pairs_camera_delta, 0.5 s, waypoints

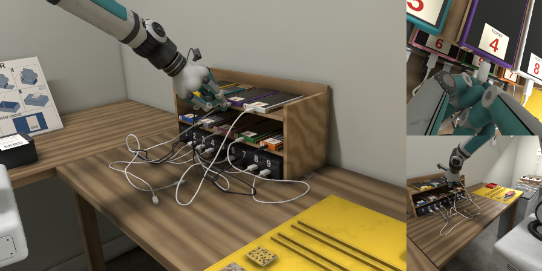R 41 -75 1038, 68 60 42, 22 38 -90, 5, tips 0 -5 143, -21 7 91, 7 10 148, 15 3 115, 9 -8 116. Base. Camera 459, -7 -94 -34

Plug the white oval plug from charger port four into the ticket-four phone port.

position x=+1 y=-1 z=+0 rotation rx=+0.1 ry=+0.0 rz=-0.1 grip=-5 thumb thumb_x=+0 thumb_y=+4 thumb_z=-2 index index_x=+1 index_y=+0 index_z=+2 middle middle_x=-2 middle_y=-4 middle_z=-2 ring ring_x=-1 ring_y=-5 ring_z=-4 little little_x=+2 little_y=+4 little_z=-4 | base forward=+0 left=+0 turn_left=+0.0
